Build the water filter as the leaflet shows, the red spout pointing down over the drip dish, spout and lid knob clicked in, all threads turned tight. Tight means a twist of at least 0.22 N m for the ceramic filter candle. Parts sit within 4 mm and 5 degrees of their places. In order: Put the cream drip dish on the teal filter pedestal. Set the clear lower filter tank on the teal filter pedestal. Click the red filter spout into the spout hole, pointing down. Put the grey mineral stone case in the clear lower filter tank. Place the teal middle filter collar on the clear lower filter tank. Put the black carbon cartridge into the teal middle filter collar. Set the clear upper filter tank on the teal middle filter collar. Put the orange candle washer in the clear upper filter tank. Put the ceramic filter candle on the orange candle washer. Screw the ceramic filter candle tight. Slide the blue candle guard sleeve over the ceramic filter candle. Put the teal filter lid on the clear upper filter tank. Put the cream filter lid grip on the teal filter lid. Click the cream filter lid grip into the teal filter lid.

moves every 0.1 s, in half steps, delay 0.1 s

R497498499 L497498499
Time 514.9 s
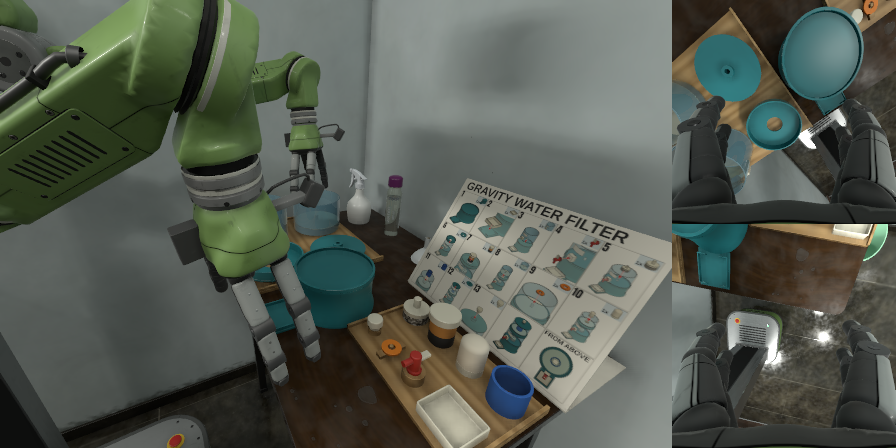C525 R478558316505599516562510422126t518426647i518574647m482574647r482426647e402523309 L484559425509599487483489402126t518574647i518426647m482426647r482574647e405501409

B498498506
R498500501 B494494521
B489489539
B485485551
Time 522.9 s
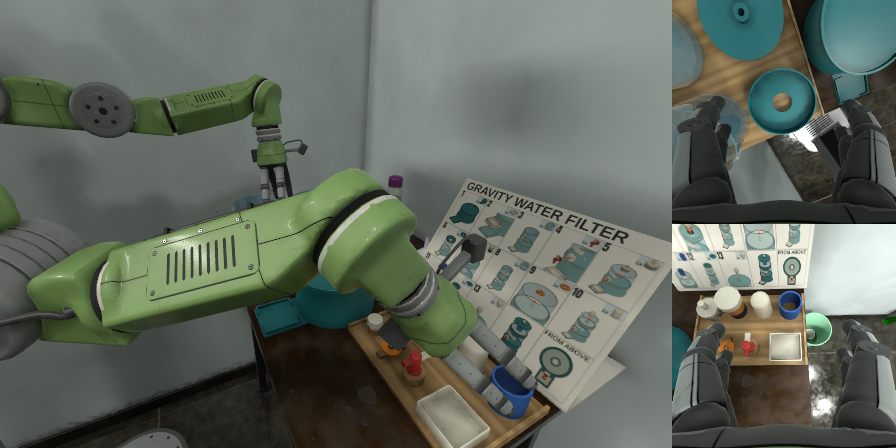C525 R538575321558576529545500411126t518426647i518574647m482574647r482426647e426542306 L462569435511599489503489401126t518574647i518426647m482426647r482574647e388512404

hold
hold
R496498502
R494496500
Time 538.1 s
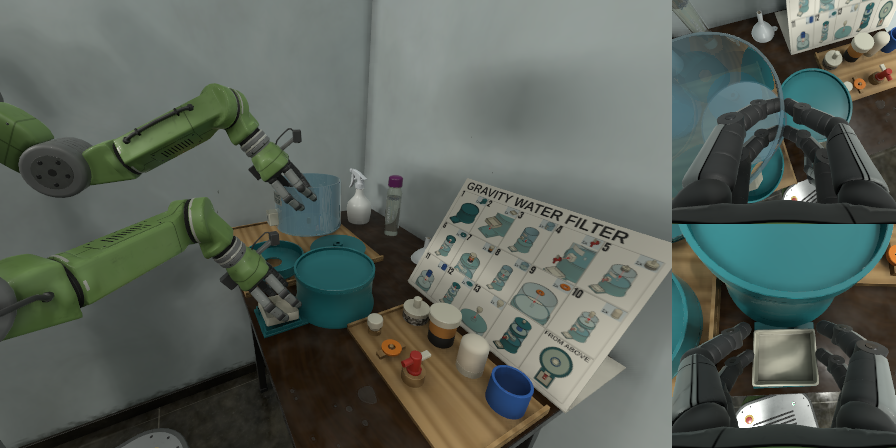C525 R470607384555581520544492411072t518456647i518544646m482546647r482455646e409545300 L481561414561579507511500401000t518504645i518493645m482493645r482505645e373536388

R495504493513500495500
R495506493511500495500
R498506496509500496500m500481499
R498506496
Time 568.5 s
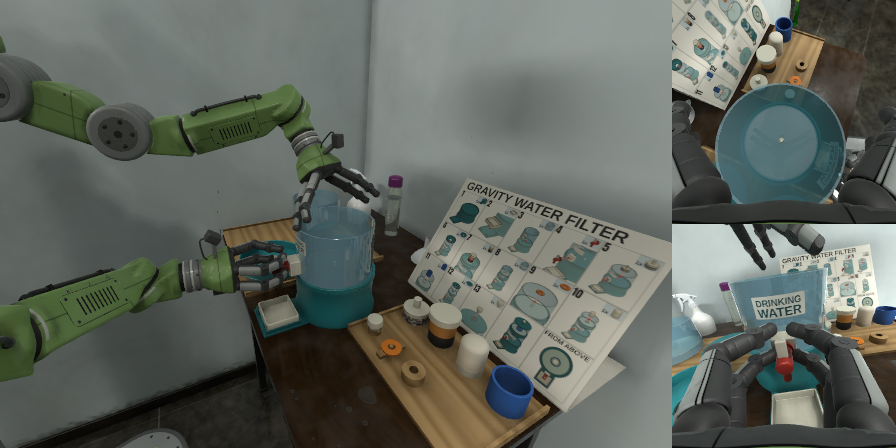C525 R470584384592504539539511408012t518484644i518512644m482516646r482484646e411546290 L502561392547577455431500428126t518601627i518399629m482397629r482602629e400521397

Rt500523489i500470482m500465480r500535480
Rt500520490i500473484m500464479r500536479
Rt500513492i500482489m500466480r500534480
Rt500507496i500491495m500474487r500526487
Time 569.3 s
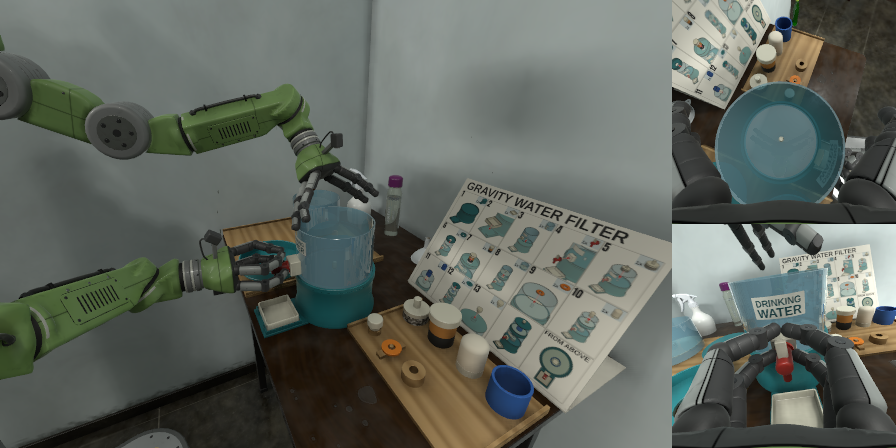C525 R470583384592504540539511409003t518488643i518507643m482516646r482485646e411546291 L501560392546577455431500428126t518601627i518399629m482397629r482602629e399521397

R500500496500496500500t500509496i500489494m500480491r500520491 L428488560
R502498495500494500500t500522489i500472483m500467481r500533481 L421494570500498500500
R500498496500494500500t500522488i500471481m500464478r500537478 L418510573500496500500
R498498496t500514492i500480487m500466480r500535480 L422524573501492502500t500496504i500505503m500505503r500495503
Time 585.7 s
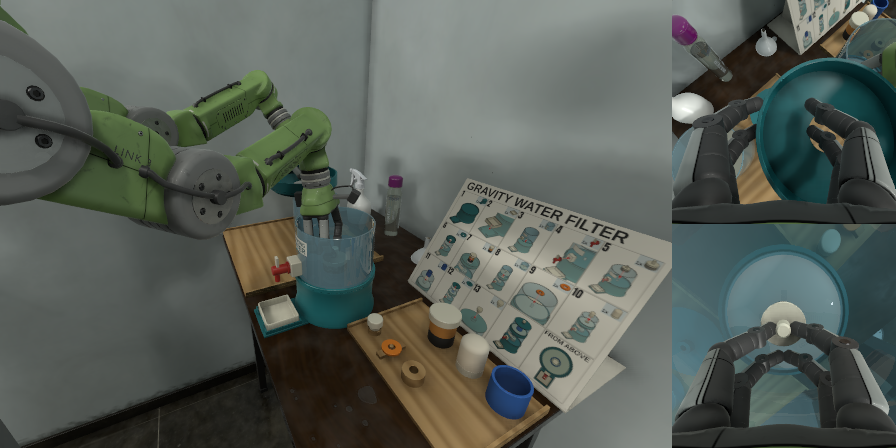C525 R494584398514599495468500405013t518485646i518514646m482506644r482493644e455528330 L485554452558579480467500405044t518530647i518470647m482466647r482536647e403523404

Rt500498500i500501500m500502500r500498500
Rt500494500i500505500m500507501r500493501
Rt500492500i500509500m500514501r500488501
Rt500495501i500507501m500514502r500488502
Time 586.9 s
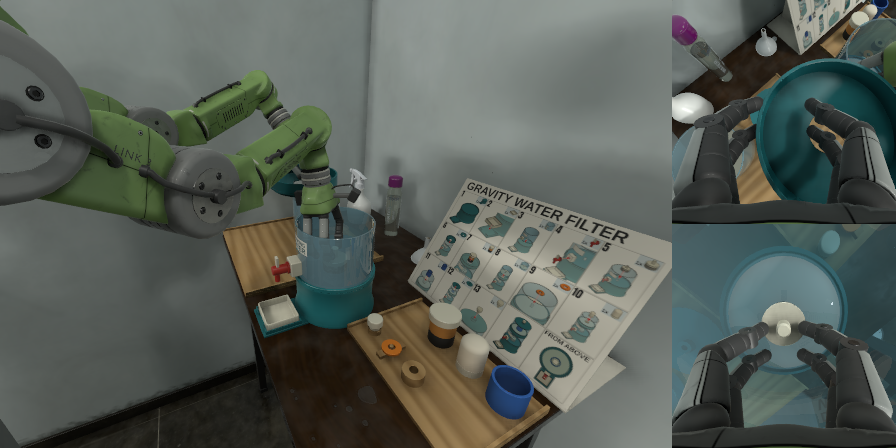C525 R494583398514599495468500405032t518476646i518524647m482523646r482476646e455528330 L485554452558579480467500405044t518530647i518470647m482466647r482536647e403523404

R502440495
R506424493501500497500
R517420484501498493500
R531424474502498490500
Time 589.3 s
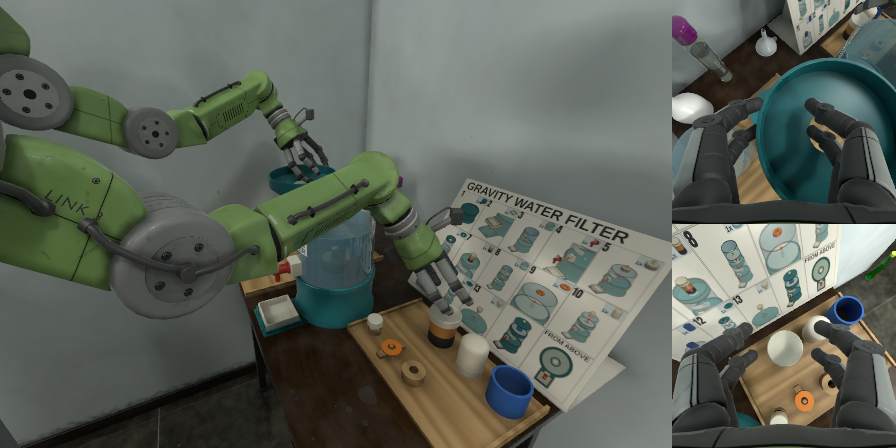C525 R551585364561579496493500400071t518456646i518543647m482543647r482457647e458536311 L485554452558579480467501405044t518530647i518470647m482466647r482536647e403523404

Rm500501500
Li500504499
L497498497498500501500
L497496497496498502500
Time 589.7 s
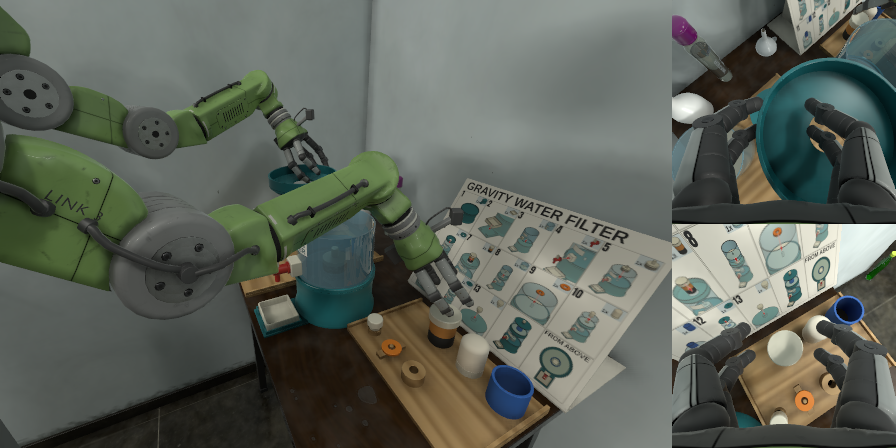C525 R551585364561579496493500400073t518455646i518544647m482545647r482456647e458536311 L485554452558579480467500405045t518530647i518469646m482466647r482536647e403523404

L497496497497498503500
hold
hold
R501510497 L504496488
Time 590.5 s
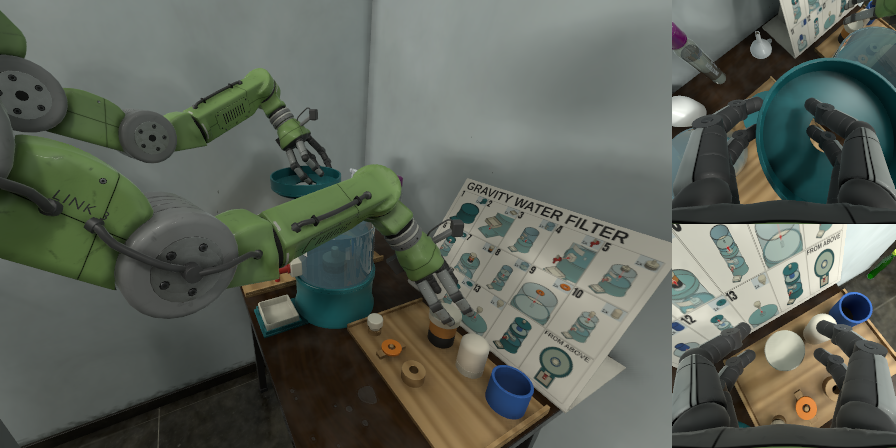C525 R552592364561579496493500400073t518455646i518544647m482545647r482456647e459537311 L488554445557580480468499405045t518530647i518469646m482466647r482536647e404524401

R506522498e505500502 L548494402504502498500
R502510499502498499500 L546496401504500500500
R499504498t500503500i500498500m500497500r500503500 L541496405
Rt500509500i500492500m500492500r500508500 L537498417
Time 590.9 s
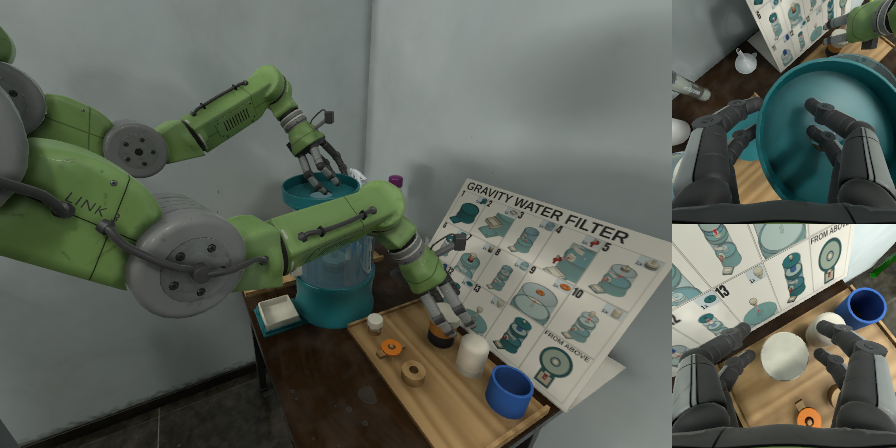C525 R554597363561579496494500400073t518455646i518544647m482545647r482456647e460537312 L498553424557580483468503405045t518530647i518469646m482466647r482536647e405528391

R497500499t500512500i500488500m500488500r500512500 L532504431499502498500
Rt500507500i500489499m500489499r500511499 L522508450
Rt500501500i500499500m500499500r500501500 L514512466
Rt500501500i500498500m500498500r500502500 L506516482500500500500
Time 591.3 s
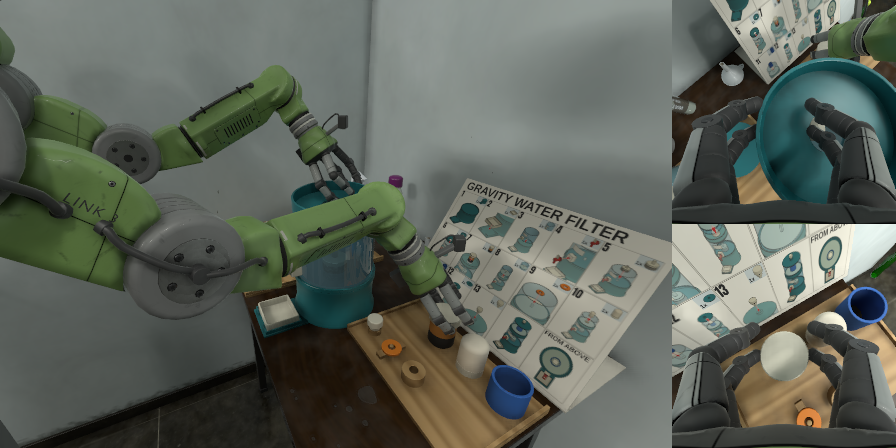C525 R554597363561579497494501400051t518466646i518533646m482535647r482465646e460537312 L505555411558580483467503405045t518530647i518469646m482466647r482536647e406529385

Rt500512498i500484497m500482497r500517497 L498518494i500505500
Rt500523494i500468490m500467490r500533490 L496514495
Rt500525491i500464485m500460485r500539485 L495506493
Rt500490502i500514503m500498500r500502500 L495502493498500501500
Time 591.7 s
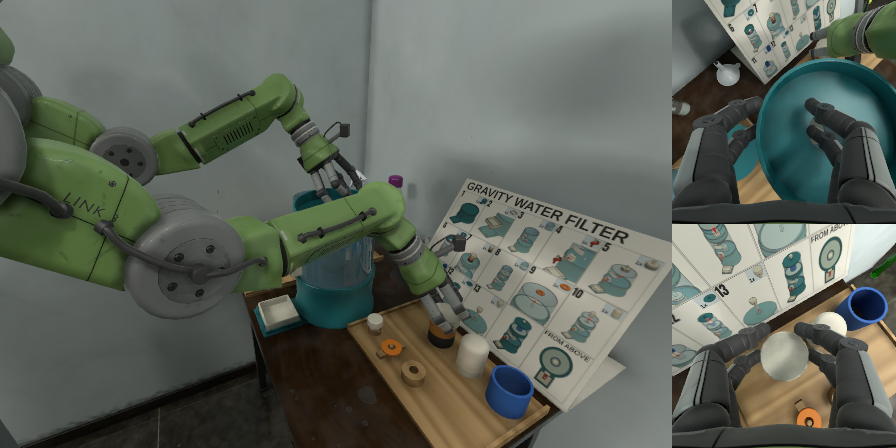C525 R554597363561579497494500400014t518483643i518512641m482534646r482466646e460537312 L506558409558580483468503405045t518530647i518469647m482466647r482536647e405531383

L496502495496500502500
L497506499494500502500i500505499
Ri500511502m500496500 L499508503493500503500
R500498500r500504500 L499508503493500503500
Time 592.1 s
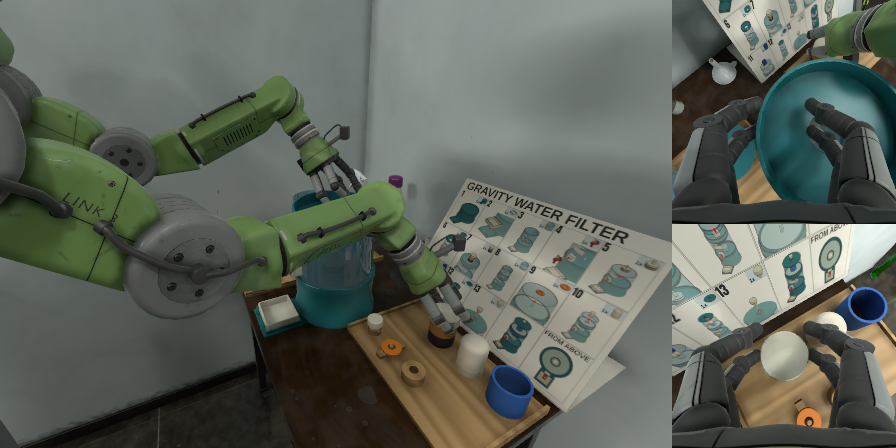C525 R554597363561579497494501400046t518469646i518531646m482535647r482465647e460537312 L505559409557580481468500405045t518530647i518469647m482466647r482536647e405531384

R500494500m500495499 L499508503
R499480498r500505499 L498506501497500499500
R497468499m500494499r500506499 L498504501
R497468499 L497500499
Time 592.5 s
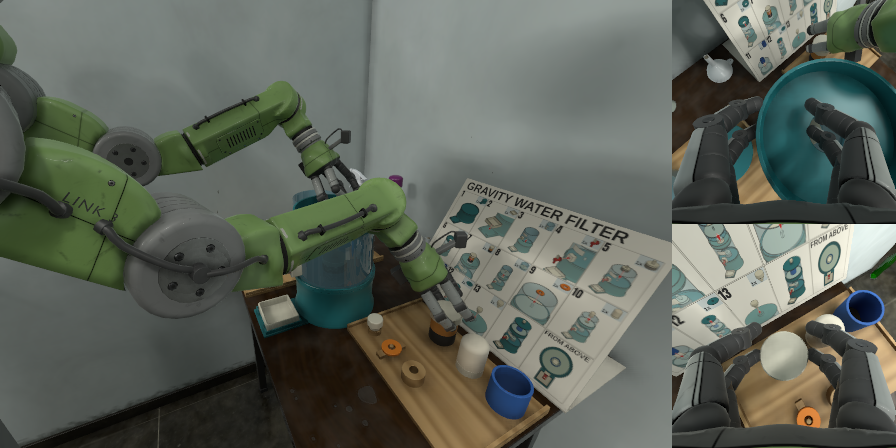C525 R554595363561579497494501400048t518468646i518532647m482535647r482465647e460537312 L505562409556580478468497405044t518530647i518470647m482466647r482536647e406530384

R497476499m500493499r500507499
hold
hold
Rm500492499r500508499 Li500504499
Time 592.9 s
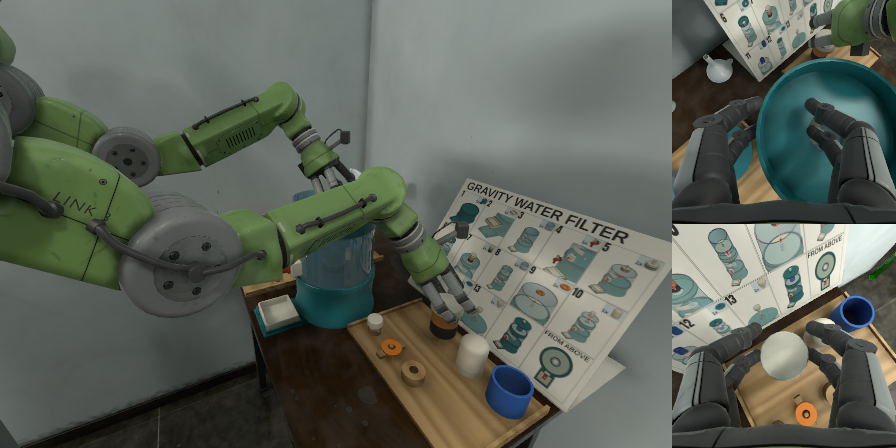C525 R554591363561579497494500400048t518468646i518532647m482535647r482465647e460536311 L505562409556580478468497405044t518530647i518470647m482466647r482536647e406531384

hold
R497496499r500509499 Li500504499
Rm500491499r500509498 Li500504499
Rr500510498
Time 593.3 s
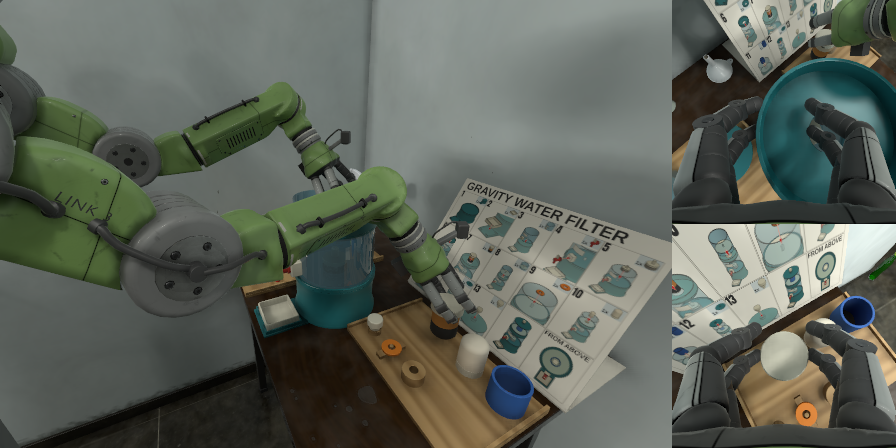C525 R554591363561579497494500400048t518468646i518532647m482535647r482465647e460536312 L506562409556580478468497405045t518530647i518469647m482466647r482536647e406531385

L496498502
Rm500490498 Li500504499
Rm500489498r500510498
hold
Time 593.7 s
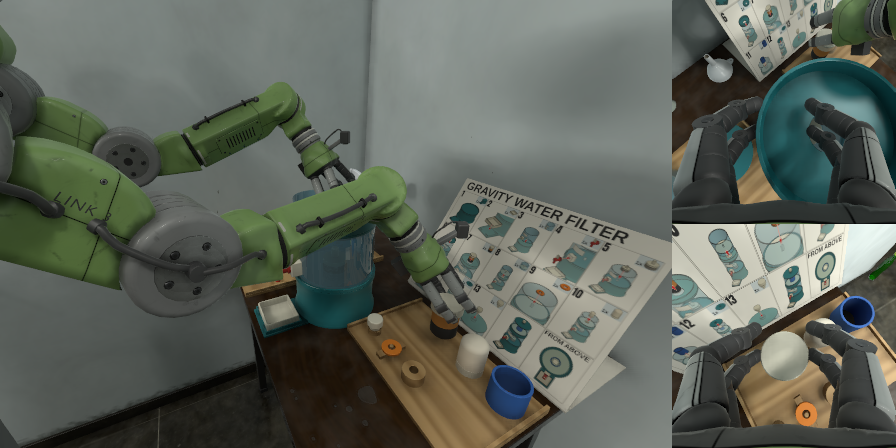C525 R554591363561579497494500400048t518468646i518532647m482535647r482466647e460536312 L505562409556580478468497405045t518530647i518469646m482466647r482536647e406531385

Rm500488498r500511498
Lt500494500i500501500m500512498r500487498
L497496497i500500501m500504499r500496499
R497492499m500487498r500512498 Lt500508499i500493500m500501499r500497498
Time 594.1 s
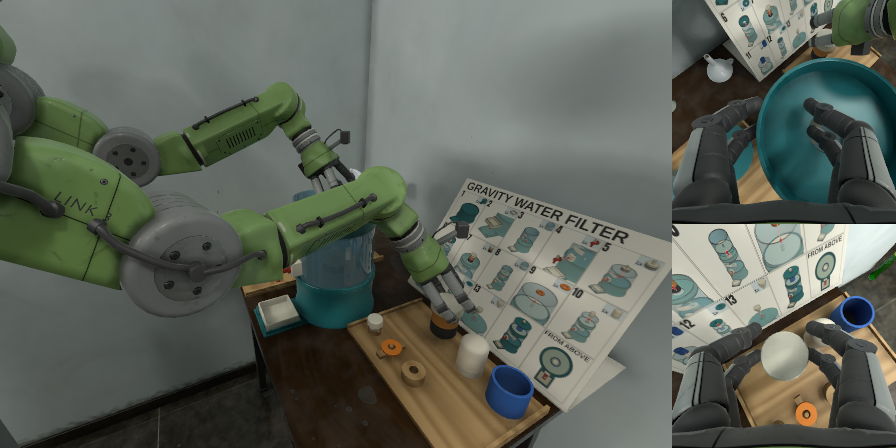C525 R554591363561579497494501400048t518468646i518532647m482535647r482466647e460536312 L505562409556580478468497405042t518527647i518469646m482465647r482537648e406531385

R494484500m500487497 L497496499t500517500i500486500m500495500r500502499
R487466501 Lt500520500i500483500m500488500r500509499
R479442502m500486497 Lt500515500i500486500m500485500r500513500
R474420504r500513497 Li500493500m500489500
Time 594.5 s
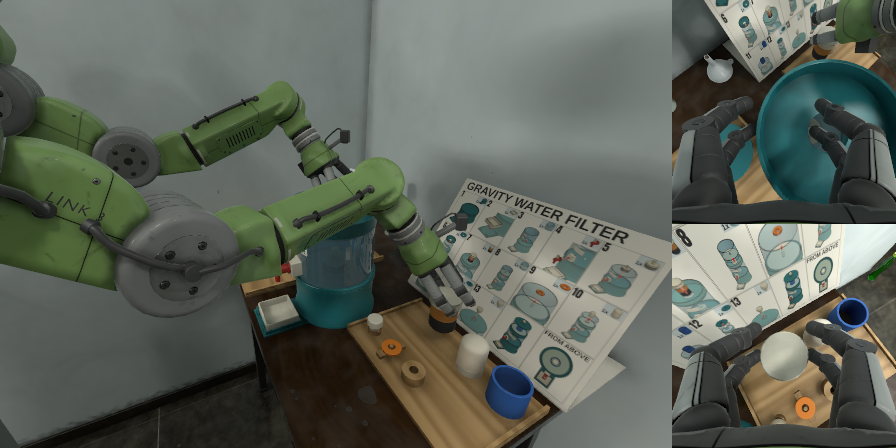C525 R552586363561579497494501400048t518468646i518532647m482534647r482466647e459536311 L505561409556580478468497405073t518544647i518455647m482457647r482542647e406530385

R468402507 Lm500496500r500505500
R466394507m500486497r500514497
R464392508
R462394513m500485497
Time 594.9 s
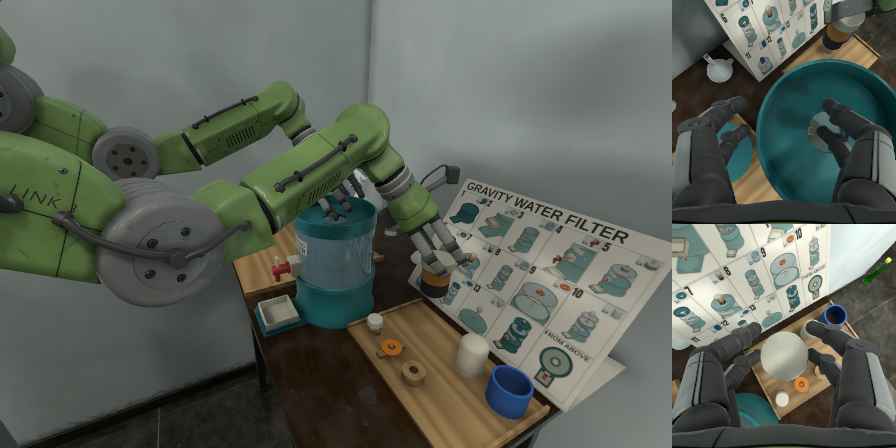C525 R546565365562579497494501400049t518468646i518532647m482534647r482466647e457533310 L505561409556580478468497405083t518550647i518451647m482450647r482550647e406530385

R457400522498502501500r500515497
R454408534 L494490500
R447418546 L484476504
R441428555m500484497r500516497 L474458515
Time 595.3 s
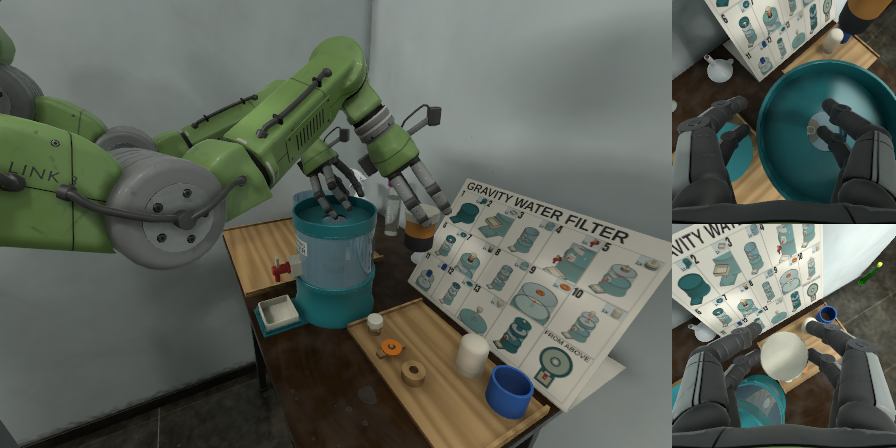C525 R537545371562579496493500400049t518468646i518532647m482534647r482466647e456526314 L505560410556580478468497405083t518550647i518451647m482450647r482550647e406530385

R435440562 L462446529
R429456564 L452448550
R421478561 L448462573
R415500557m500483496r500517496 L452478587501496502500
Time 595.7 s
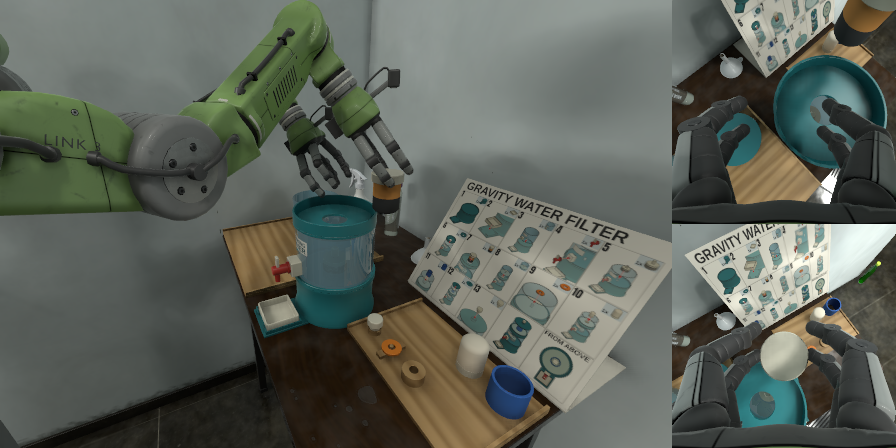C525 R522534384562579496493500400049t518468646i518532647m482534647r482466647e455519323 L496550418557580478468497405083t518550647i518451647m482450647r482550647e403528387

R409518553500500500500 L456488587501490502500
R418532543r500518496 L463498583500480500500t500492500i500505500m500505500r500494500
R435538531 L470506575502472499500t500487500i500510500m500510500r500489500
R459532517 L476514568504466498500t500488500i500511500m500511500r500488500
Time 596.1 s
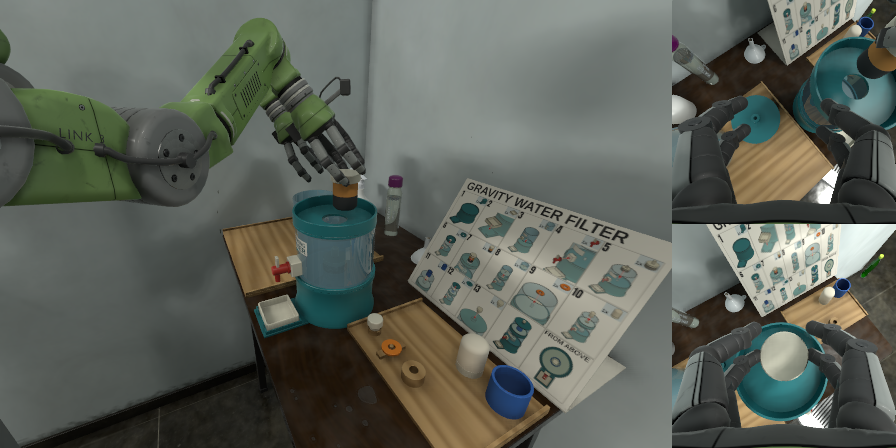C525 R504539395562578495493500400049t518468646i518532647m482534647r482466647e448518328 L487548437558580484478496403077t518546647i518453647m482452647r482547647e402525394

R484516504m500482496 L480518567504466498500t500493500i500511500m500511500r500488500
Rr500519496 L482530566504468498500t500492500i500512500m500512500r500488500
L485540567504470498500t500489500i500512500m500512500r500488500
L487552568502476499500t500488500i500512500m500513500r500489500
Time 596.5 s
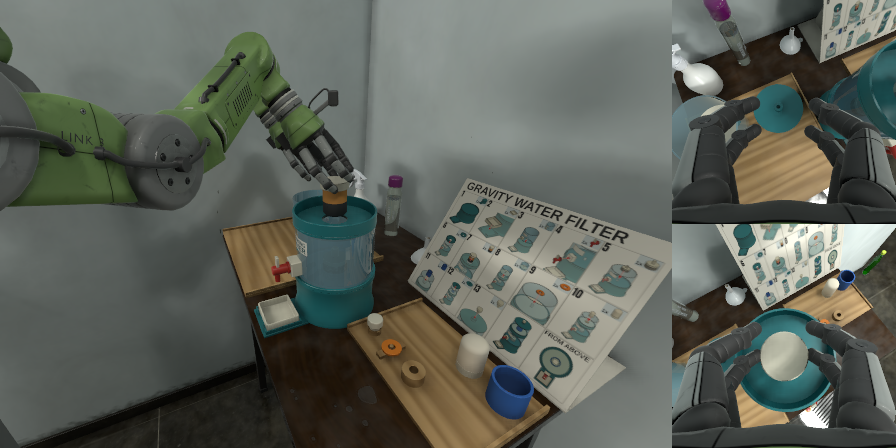C525 R501542397562579496493500400049t518468646i518532647m482534647r482466647e447520328 L483554453561579500502498400050t518533647i518467647m482466647r482532647e399527395

Rm500481496 L489564572502482499500t500496499i500507499m500507499r500493499
Rr500520496 L491570571504486498500t500487496i500520494m500520494r500480494
L491570567504488498500t500498499i500504499m500504499r500497499
L494560552503490501500t500489497i500514495m500515495r500487496
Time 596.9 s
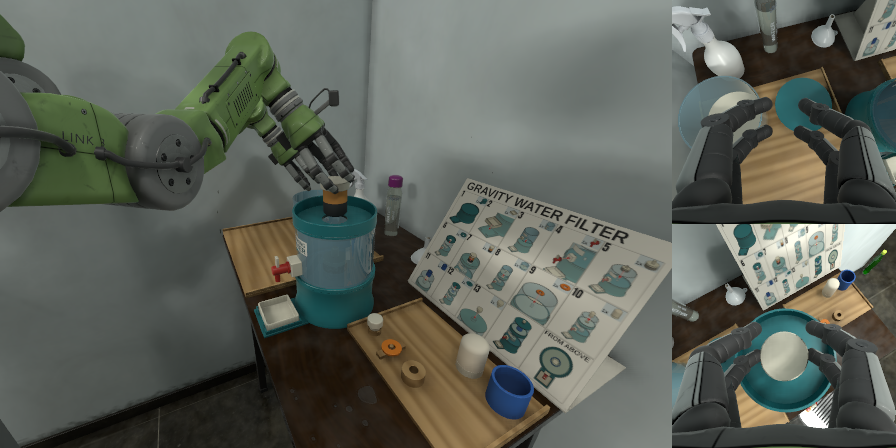C525 R501542397562579496493500400049t518468646i518532647m482534647r482466647e447520328 L480568469561579508514499401020t518520645i518483644m482483644r482516644e399529400

Rm500480496 L495546539503492501500t500504502i500493503m500493503r500508503
Rr500521495 L497530525
L498516512502498499500
Rm500480495
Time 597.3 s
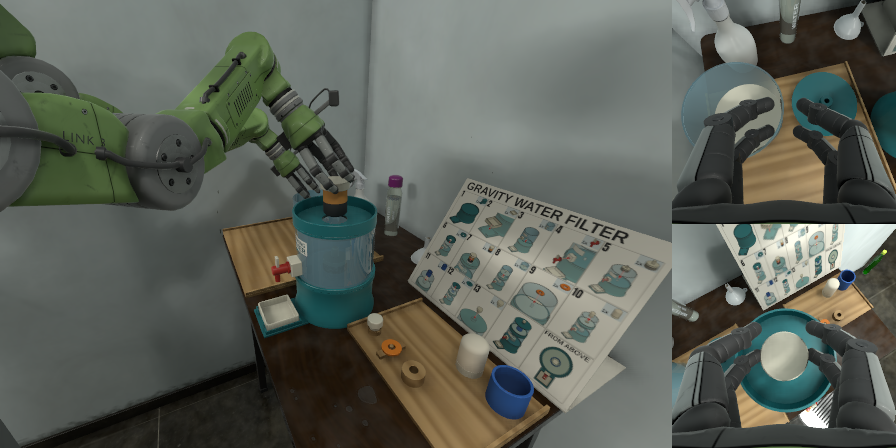C525 R501542397562579496493500400049t518468646i518532647m482534647r482466647e447520328 L479577478560579511519499402026t518522646i518480646m482479646r482521646e400529405

Rm500479495 Li500498500
Rr500522495
hold
hold
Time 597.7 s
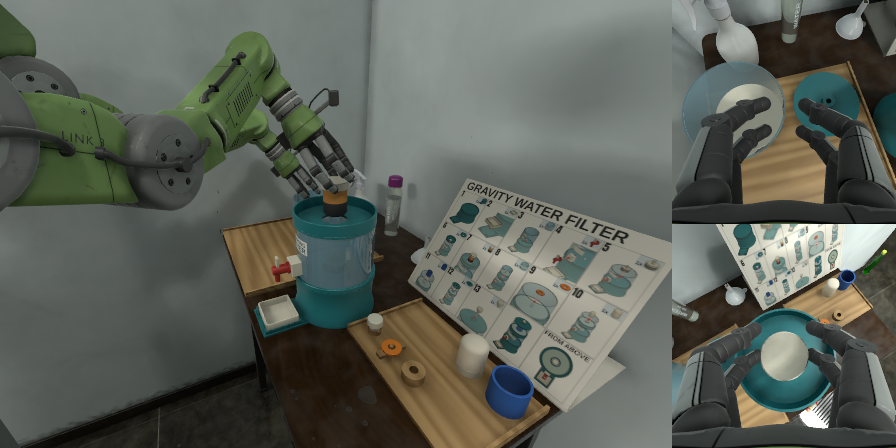C525 R501542397562579496493500400049t518468646i518532647m482534647r482466647e447520328 L479578478561579511519500402030t518523646i518477647m482477647r482523647e400529405

Rm500478495
hold
Rr500522494
Rm500478494r500523494
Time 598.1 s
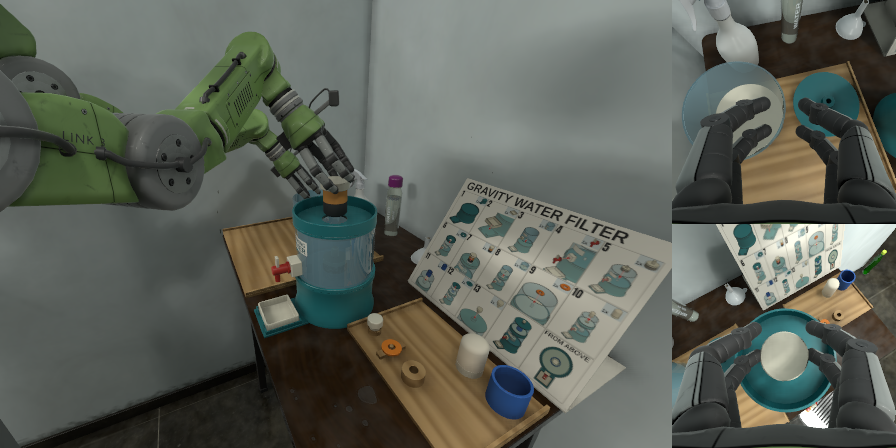C525 R501542397562579496493500400049t518468646i518532647m482534647r482466647e447520328 L479578478561579512519500402030t518523646i518477647m482477647r482523647e400529405

hold
Rm500477494
L501498497
hold
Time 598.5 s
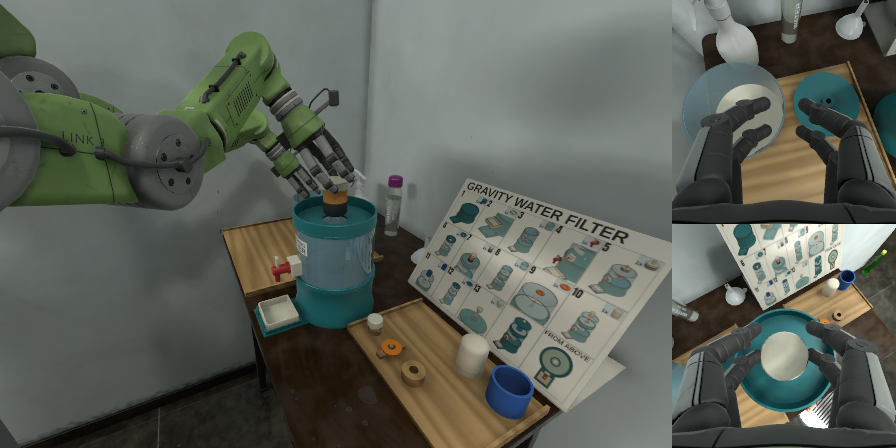C525 R501542397562579496493500400049t518468646i518532647m482534647r482466647e447520328 L479578478561579512519500402030t518523646i518477647m482477647r482523647e400529405

Rr500524494 L500498496
Rm500476494
hold
L501498497
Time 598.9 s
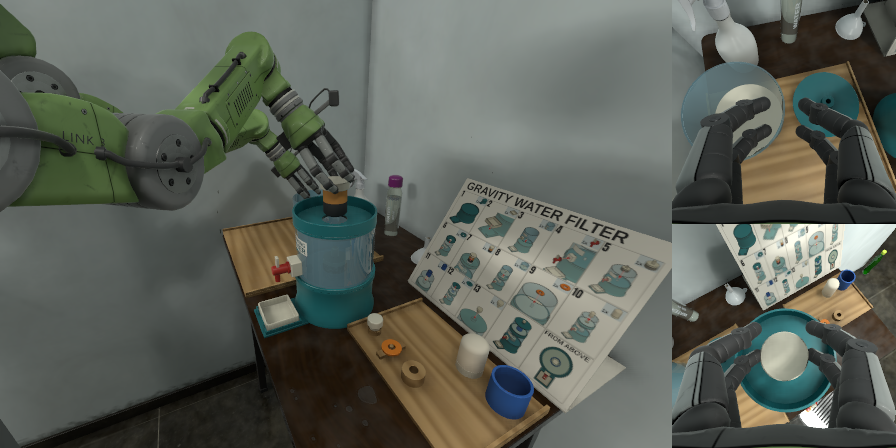C525 R501542397562579496493500400049t518468646i518532647m482534647r482466647e447520328 L480578477561579512519500402030t518523646i518477647m482477647r482523647e400529405

Rr500524493 L501504497
L504514498
R500502496m500475493r500525493 L508528499
R500504496 L513542499
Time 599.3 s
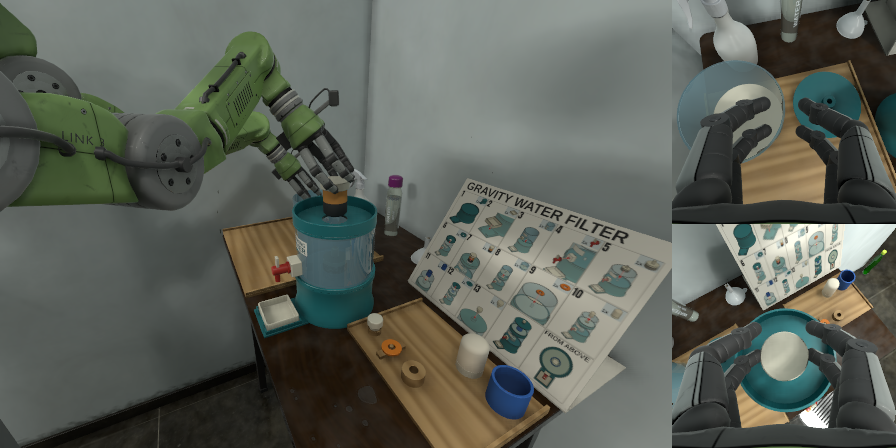C525 R501542397562579496493500400049t518468646i518532647m482534647r482466647e447520328 L480580478561579511519500402030t518523646i518477647m482477647r482523647e400529405

R500512496 L515554500
R498520496 L515558500
R498528496 L513550499502498499500
R498532496m500474493 L510536498
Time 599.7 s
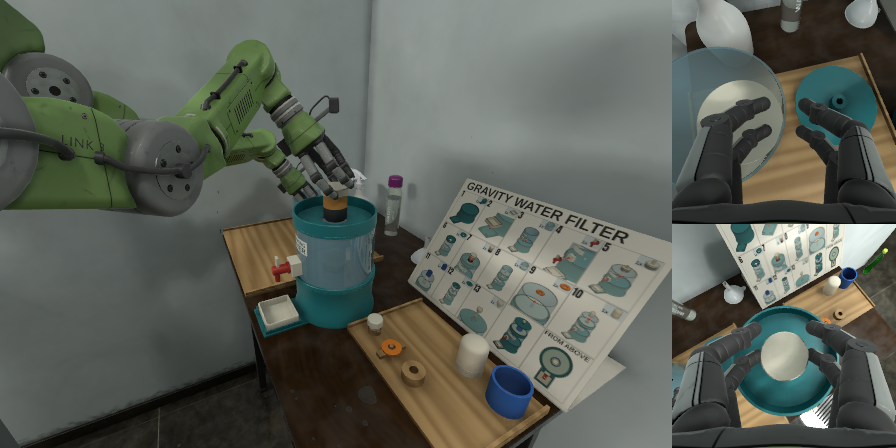C525 R501546396562579496493500400049t518468646i518532647m482534647r482466647e447521327 L484592478560579511519499402030t518523646i518477647m482477647r482523647e403529408

R498532496r500526493 L506520498
R498530496 L501508497t500498500i500503500m500504500r500497500
R498530496 Lt500495500i500505500m500506500r500495500
R500530496t500502500i500497500m500486497r500514497 Li500505500r500495500
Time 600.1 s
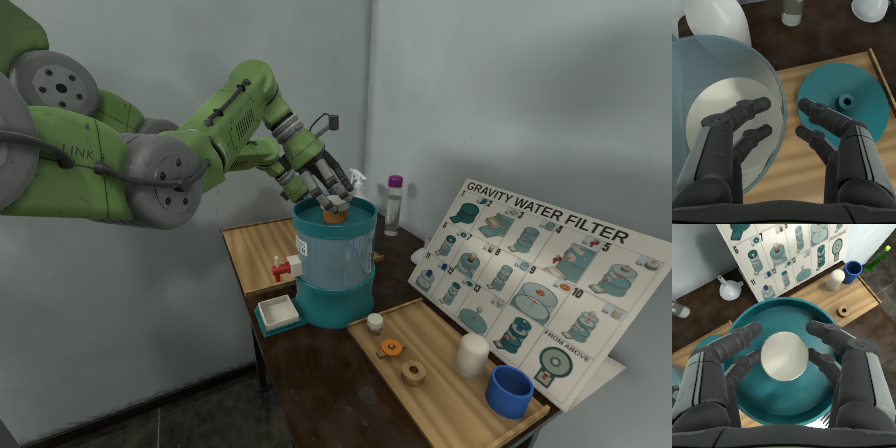C525 R501553396562579496493500400049t518468646i518532647m482534647r482466647e446524326 L485597479561579512520500402027t518522646i518478647m482479647r482522647e404528409

R501526497t500504500i500495500m500496499r500504499 L499498498t500495500i500505500m500506500r500495500
R499520498t500496501i500504500m500500499r500500499 Lt500495500i500505500m500506500r500495500
Rt500489500i500511500m500506500r500494500 Lt500495500i500505500m500506500r500495500
R498502496t500485500i500515500m500511500r500489500 Lt500495500i500505500m500506500r500495500
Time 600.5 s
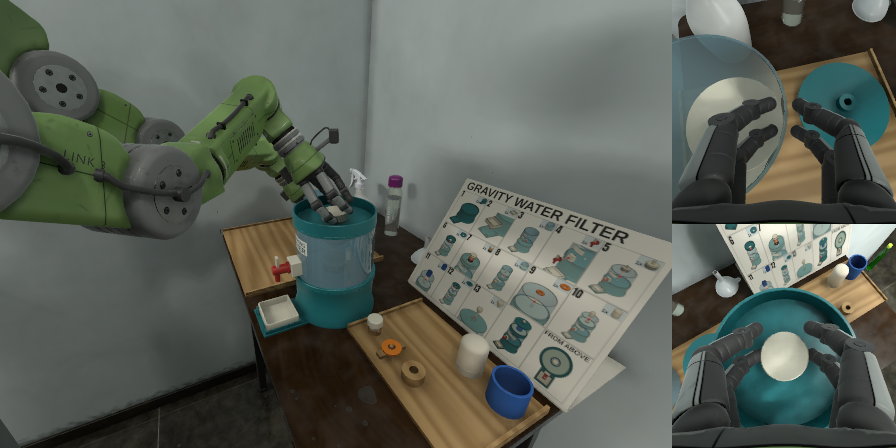C525 R501559396562578496493500400049t518467647i518532647m482536646r482465646e446527325 L485597479561579512520500402015t518515646i518484647m482486647r482516647e404528409

Ri500511500m500512500r500487500 Lt500495500i500506500m500506500r500495500
Rm500511500r500489500 Lt500495500i500506500m500506500r500495500
Rm500508500r500492500 Lt500495500i500506500m500506499r500495500
Lt500495500i500506500m500501499r500495500
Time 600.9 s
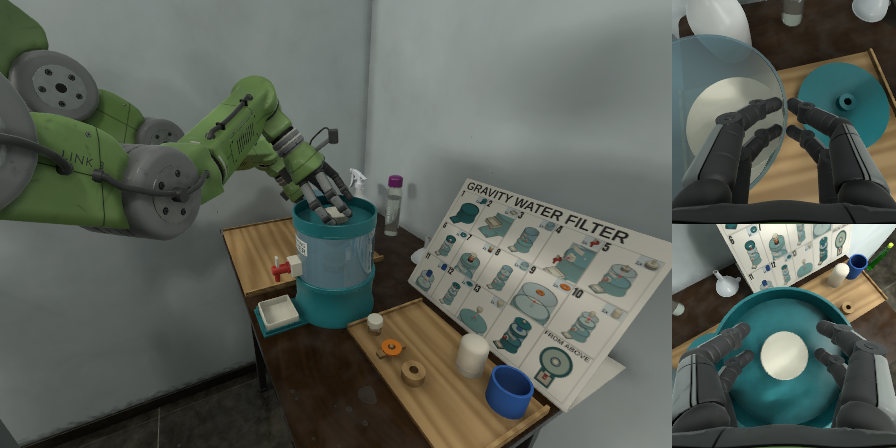C525 R501559396562579496493500400074t518455647i518545647m482547646r482453646e446527325 L485597479561579512520500402002t518509647i518491647m482492648r482510647e404528409

Lt500499500i500502500m500503499r500497500
Rr500499500 Lt500485492i500523487m500525487r500478488
Rm500501500r500501500 Lt500471481i500541468m500543468r500460470
Rm500499500 Lt500463470i500549451m500551450r500451453
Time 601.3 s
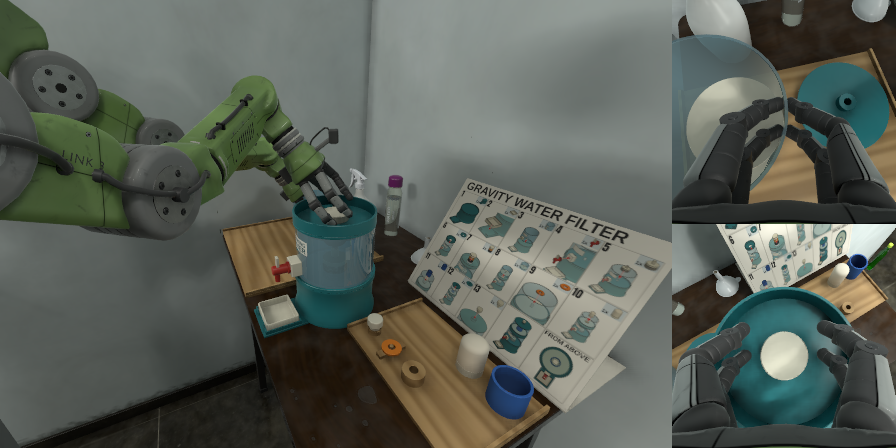C525 R501559396562579496493500400074t518455647i518545647m482549646r482450646e446527325 L485597479561579512520500402000t519507646i518494647m482494647r482507646e404528409

Rr500502500 Li500548453m500550451r500452454
Rm500498500r500502500 Li500548454m500549452r500453455
R500500496r500503500 Lt500465472i500548455
R502494495m500497500r500504500 Lr500453456
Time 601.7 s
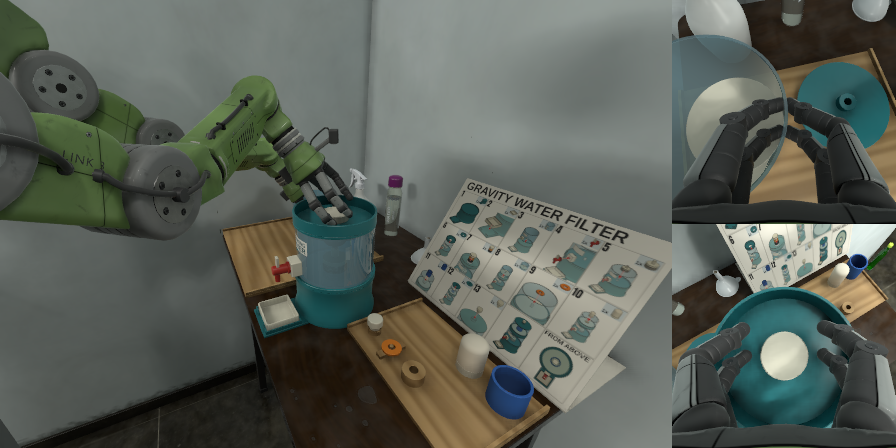C525 R501559396562579496493500400074t518455647i518545647m482549646r482451646e446527325 L485597479561579512520500402000t519506645i518494646m482495646r482506645e404528409

R510470492m500497500 L501496497
R521446483 L501490497
R542448461501502502500 L498478496
R558460441502504504500 L498464494
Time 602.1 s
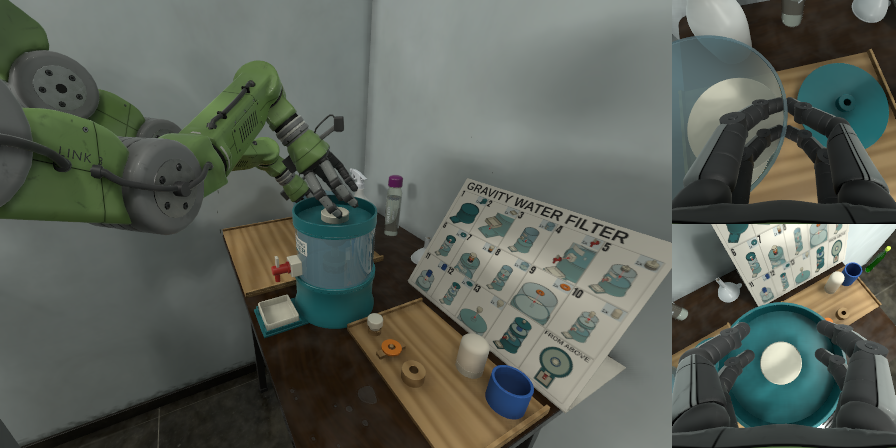C525 R504552394561579496493500400074t518455647i518545647m482546646r482454646e447525325 L485596479560579512520500402000t519505645i518494646m482495646r482506645e404528409

R558480437505512507500 L502448488500498500500
R547496441509522511500t500502500i500497500m500497500r500503500 L503434477
R539508447511528515500t500507500i500492500m500491500r500509500 L507422460500496500500
R534514451511530517500t500512500i500488500m500488500r500512500 L509416444500494500500
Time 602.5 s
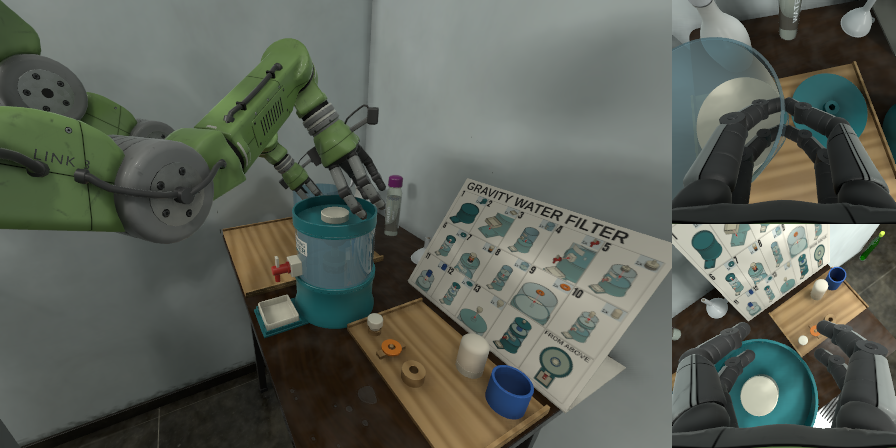C525 R516549382555583493482504402072t518456647i518544647m482545646r482456646e451524320 L485584475560579513521500402000t519505645i518494646m482495646r482506645e403529405

R530520453511532517500t500512500i500488500m500488500r500512500 L514412434500492500500
R527526454511532517500i500493500m500493500r500506500 L516410428502492499500
R524536458512532519500t500511498i500484496m500483497r500517497 L516410424503494501500
R521546461512532519500t500502500i500498500m500499500r500502500 L517412421500496500500
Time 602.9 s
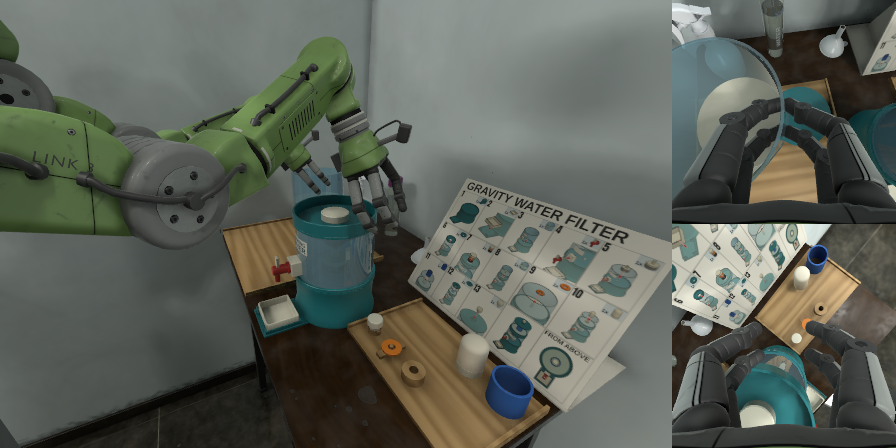C525 R522554372541591489458508409047t518469646i518531647m482532646r482468646e456524318 L488566462560579517527500404000t519505645i518494646m482495646r482506645e400530395

R515558463511530517500t500504499i500494499m500494499r500506499 L517418421500496500500
R510568468511530517500t500499501i500503502m500503502r500497502 L518422417
R507578471512532519500i500502501m500501501r500498501 L516424413
R504586472514532518500 L516428413500500500500
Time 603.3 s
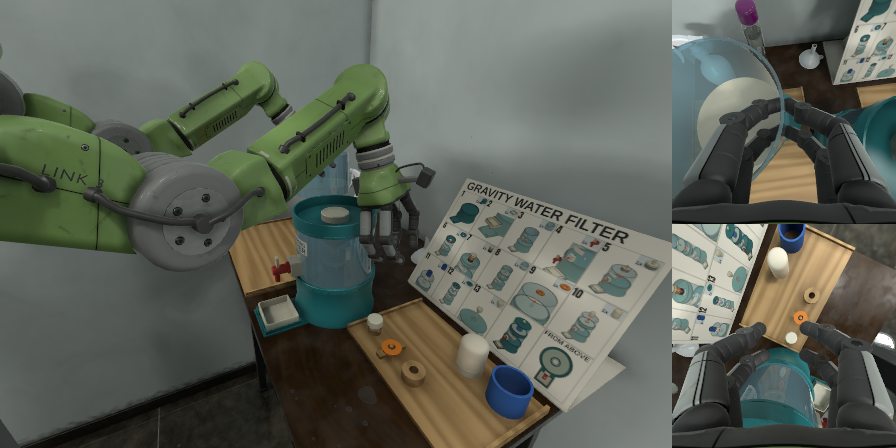C525 R525568365525596489437508423038t518473646i518526646m482527646r482473646e460528316 L492549445559579518530500404000t519505645i518494646m482495646r482506645e400528388

R502590473513530516500 L516434418
R500590474511530517500 L512442426500500500500
R499584477511530517500 L509454438t499466474i500549454
R499580477512528514500 L507464454500500500500
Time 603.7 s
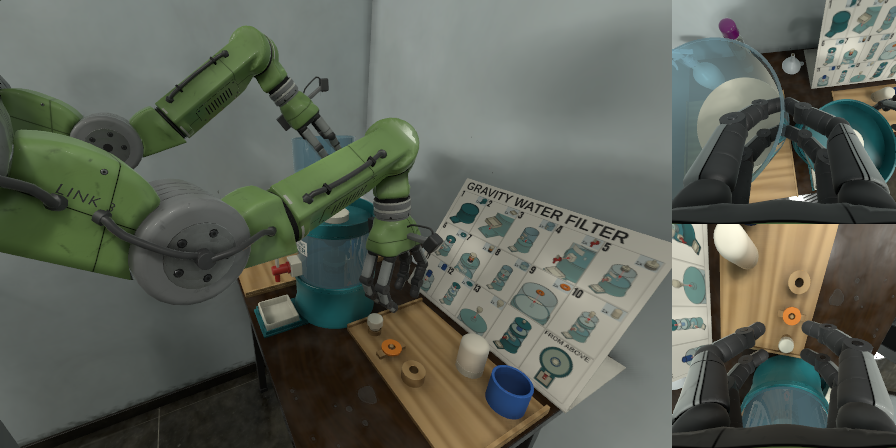C525 R526588360509599494420504440040t518472647i518528647m482528647r482472647e462534313 L495536428559579519530500405000t519505645i518494646m482495646r482506645e400524382

R499564481511522511500 L506476472
R498548486508516508500 L502486484
R499528492504510505500 L499494492
R498514494 L497496497
